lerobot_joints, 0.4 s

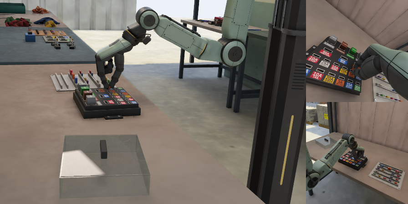R joints -15 -1 117 -6 -78 5, 544 126 918, 2 -3 -100, 99 16 2, 0, tips 20 46 148, 23 64 150, 8 54 76, -13 52 67. Torso joints 725. Base. Camera 414 1462 1269, -2 -96 -29, -100 1 6
{"j1.pos": -15.5, "j2.pos": -1.3, "j3.pos": 116.9, "j4.pos": -5.5, "j5.pos": -77.9, "j6.pos": 5.1, "grip.pos": 0, "thumb_x.pos": 19.9, "thumb_y.pos": 46.0, "thumb_z.pos": 147.9, "index_x.pos": 23.2, "index_y.pos": 64.1, "index_z.pos": 150.2, "middle_x.pos": 8.3, "middle_y.pos": 53.7, "middle_z.pos": 76.3, "ring_x.pos": -13.5, "ring_y.pos": 52.1, "ring_z.pos": 67.0, "t1.pos": 725.5, "forward.pos": 0.0, "left.pos": 0.0, "turn_left.pos": 0.0}

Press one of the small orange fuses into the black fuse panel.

{"j1.pos": -16.2, "j2.pos": -3.6, "j3.pos": 117.1, "j4.pos": -7.6, "j5.pos": -73.1, "j6.pos": 7.5, "grip.pos": 0, "thumb_x.pos": 22.4, "thumb_y.pos": 59.9, "thumb_z.pos": 143.0, "index_x.pos": 25.0, "index_y.pos": 48.6, "index_z.pos": 144.2, "middle_x.pos": 8.3, "middle_y.pos": 53.2, "middle_z.pos": 76.9, "ring_x.pos": -13.5, "ring_y.pos": 52.2, "ring_z.pos": 67.1, "t1.pos": 725.5, "forward.pos": 0.0, "left.pos": 0.0, "turn_left.pos": 0.0}
